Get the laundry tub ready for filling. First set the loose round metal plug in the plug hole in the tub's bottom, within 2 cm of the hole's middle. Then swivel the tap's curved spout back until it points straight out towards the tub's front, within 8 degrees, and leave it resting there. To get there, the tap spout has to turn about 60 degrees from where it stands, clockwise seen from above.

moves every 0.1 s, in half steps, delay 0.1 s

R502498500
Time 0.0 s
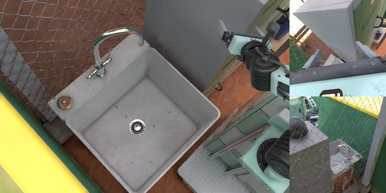C571 R587712380494549587598518497110e644646273

R502504500
R502516498e500516500
R502532498e502534498
R502544500e500544500
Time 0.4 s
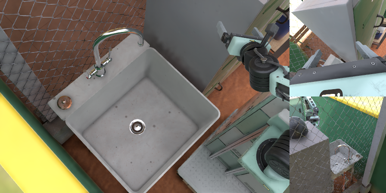C571 R587716380494549587598518496110e644649273

R502554500e496544504
R502550500e498544502
R502544498e500544500
R502540498e500542500
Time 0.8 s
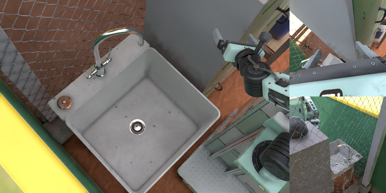C571 R587726380494549587598518496110e643659273

R502542498e500542500
R502540500e500542500
R502538500e502544498
R502530500e507546495
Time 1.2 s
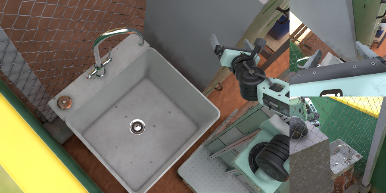C571 R587735380494549587598518496110e643667273

Re505528495
R502502500
hold
hold
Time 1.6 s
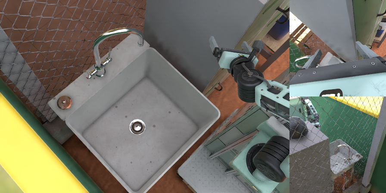C571 R587737380494549587598518496110e643671273

R502500498
hold
R490508501496502504500
R471518503491504509500
R447534504484506516500
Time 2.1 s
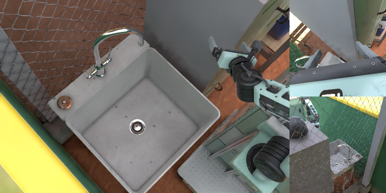C571 R584739380494552585598521494110e641670275

R429548502479508524500
R411558500474510529500
R403562499472512531500
R400562496470512533500
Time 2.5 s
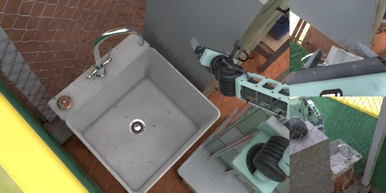C571 R567750380489564576591537482110e629669287

R400562494470512535500
R400558490472512537500
R401558488472512537491
R401558488472512535500
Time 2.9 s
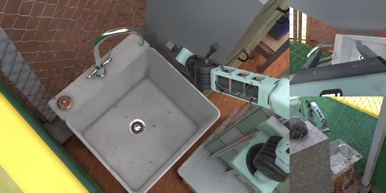C571 R545763379477574563577553464110e614672298

R401556486472512535478
R401556484472514535500
R401558484472516535470
R403558483472516533500
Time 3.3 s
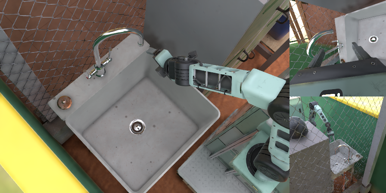C571 R524776376464579550558561445076e600677307

R402558481472518531488
R404558481472518529500
R404558479472520529488
R408558477471522527500
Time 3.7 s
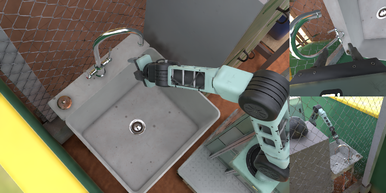C571 R503789372453579540535558426052e586687314

R410560475471522525488
R410562475473522523500
R410562475473524523500
R410562473473526521500
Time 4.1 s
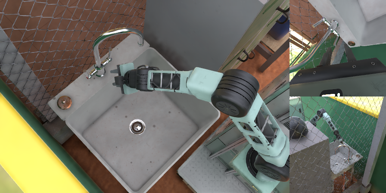C571 R483802367446578532513545412040e571699319

R412564474474526519500
R413564472474526519500
R415564472475526521500
R415562470475528521500
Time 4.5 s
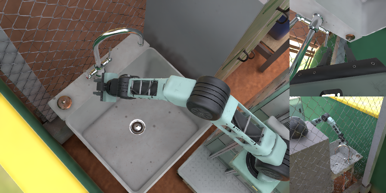C571 R465816362441576528490527404040e557715319

R415564468474528519500
R421560473476526519500
R430554476478524520500
R448540480482518514500
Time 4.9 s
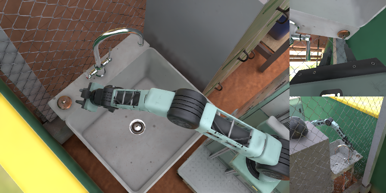C571 R447829356436572527469507405040e547733316

R463526486489512511500
R483510494495506507500
hold
R502496500
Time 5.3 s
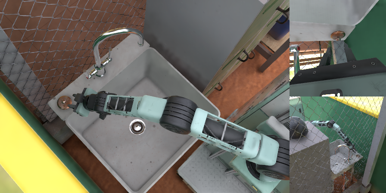C571 R442833354434571526463500407040e544739314

R502496500500500500500
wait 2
R504498498
hold
R498502502
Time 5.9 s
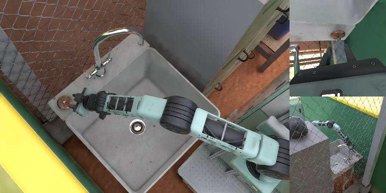C571 R442833354434571526463500407040e544739314

R487512507
R477528509
R466540512
R460544513
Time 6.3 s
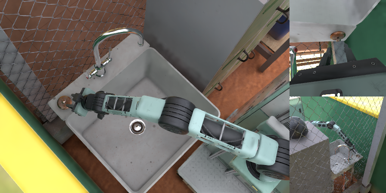C571 R438838356434571526463500407040e542749316

R464540512
R473530511
R481522510
R487514507
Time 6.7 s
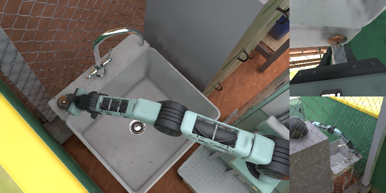C571 R431846358435571526463500407040e541766317

R494506503
hold
hold
R504496498500500500460
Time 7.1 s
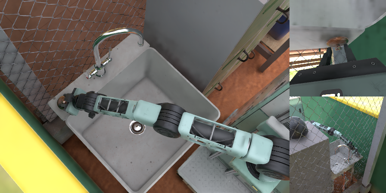C571 R429848359434571526463500407040e541770318

hold
hold
hold
hold
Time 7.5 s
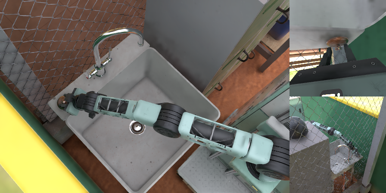C571 R429847359434571526463500407020e541770318

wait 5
R504496500
hold
R504494498
hold
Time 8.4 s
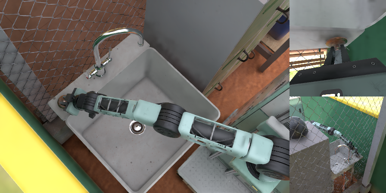C571 R430847359435571526463500407019e541769318

hold
R513488489
R527480477
R548472469
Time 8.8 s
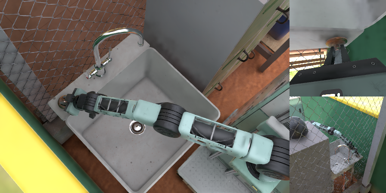C571 R431846357434571526463500407019e541761316

R568474470500498500500
R593478481
R610488493
R615494499500498498500e526420505
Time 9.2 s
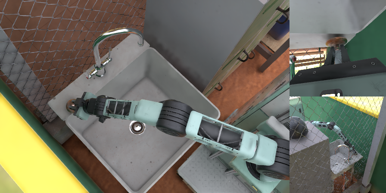C571 R447842352434570526464500407019e544739314

R617502499500496498500e525436507
R613518499
R607536498498496500500
R595556499
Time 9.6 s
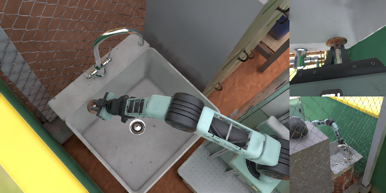C571 R470844352434571525466500406019e548729316

R587572498500496500500
R573586496
R565594497500498500500
R559596499500498500500
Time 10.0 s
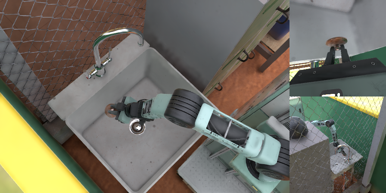C571 R486860352433571523468500405019e546740320

R559596499500496500500
R559596499
R559596497500498500500
R559596497500498500500
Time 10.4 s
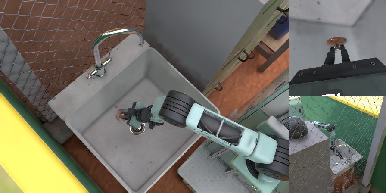C571 R498881351433571521470500405019e544758324

R559594499500496500500
R559594499500496500500
R555596496
R543590493500498500500
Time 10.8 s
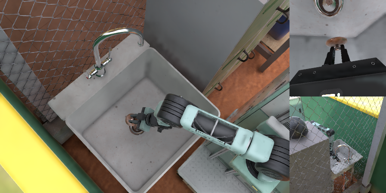C571 R510901351432571520472500404019e546778327

R533582492
R519564492
R511542495
R504518496
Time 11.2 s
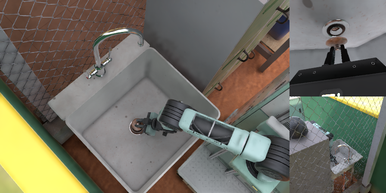C571 R516917349432571519473500404019e550792327

R504504498
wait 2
R500500500
R502504498
R502506496
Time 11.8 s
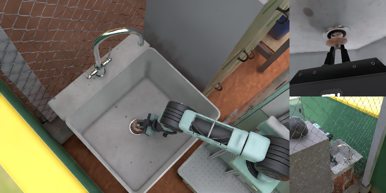C571 R516919349432571519473500404019e550793327

R502508496
R502510498
R504510496
R504508498
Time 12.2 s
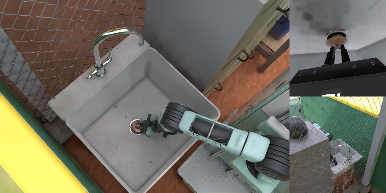C571 R517922349432571519473500404019e551796327

R502508498
R500508500
R502508500
R502508500
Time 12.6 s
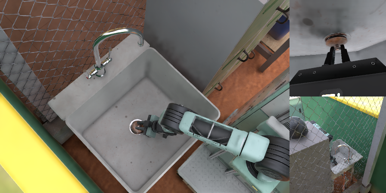C571 R517924349432571519473500404019e551798326

R502508500
R500508500
R502498500
hold
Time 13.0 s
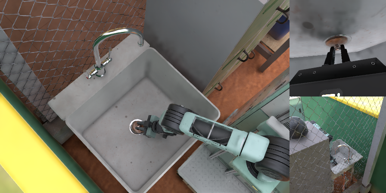C571 R517925349432571519473500404019e552799326

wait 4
R500498498500500500521
hold
hold
R500498500
hold
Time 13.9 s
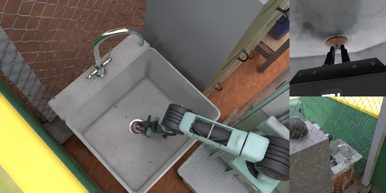C571 R517925349432571519473500404040e551799326

hold
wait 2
R502480500
R502460500500500500504
R500434502
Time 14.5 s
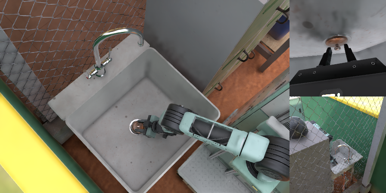C571 R517922349432571519473500404040e550795327

R503416506500500502507
R504402515502502502500
R505398523502504502500
R506396531500504502500
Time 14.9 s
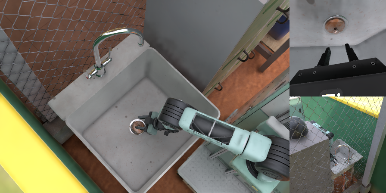C571 R517905351432570520472500404047e547777328

R510396535500504502504
R510394537502504502500
R508396537502504504500
R508394537502504504500
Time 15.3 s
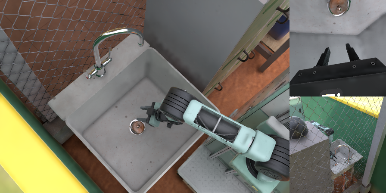C571 R519883358432569523469501405051e548756332

R510396537500506502504
R510396539500506502500
R510394539502504504500
R510396539502504504500
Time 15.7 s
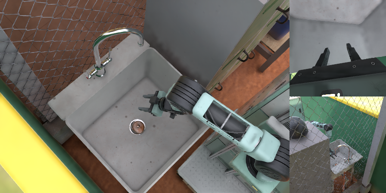C571 R520861366431568525465500406055e554736333

R511398544502504504503
R511396546502506504500
R511398546
R512400550502504502500
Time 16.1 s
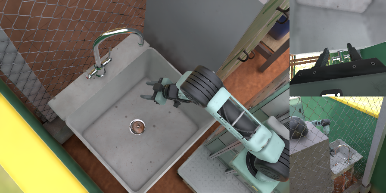C571 R522840375430566529462500407058e564718333

R514402554502506504500
R514402554502506504500
R514402556502506504500
R513404558502506504500
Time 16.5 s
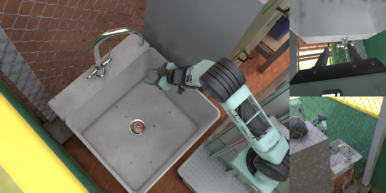C571 R525820386430564532459500409058e576703332

R513406558502504504500
R514416554502504504500
R512424550502504504500
R510446535502504502500
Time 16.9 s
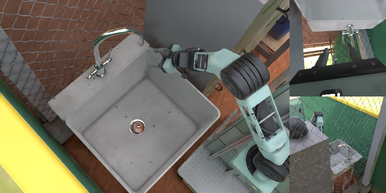C571 R528801398429561535456500410058e586695331

R507462525502502502500
R503480510
hold
R502498498
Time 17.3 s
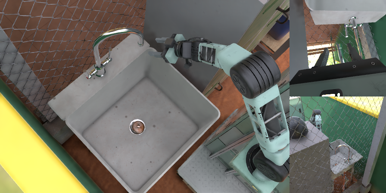C571 R528795403429560536455500411058e589693331

hold
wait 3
R502500498
hold
hold
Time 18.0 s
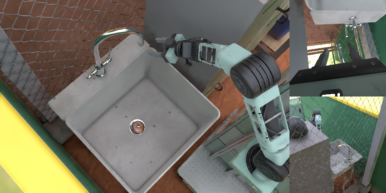C571 R528795403429560536455500411058e589693331

hold
R489500505
R475500511500500500494
R462502516
R457502519500500500489
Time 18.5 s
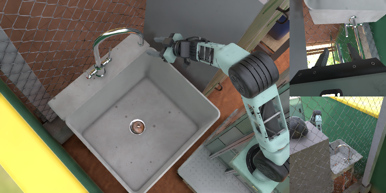C571 R525795404429560536455500411058e587695332

R453504521
R455502521500500500487e486522516
R464502518e488518515
R477500511e491514509
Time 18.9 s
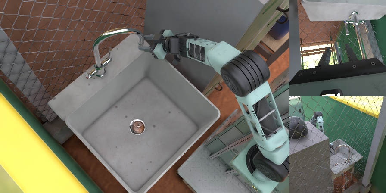C571 R515796409429561536455500411045e583700335

R487500505e493508505
Re498504502
R502496500
R502498498502500502474
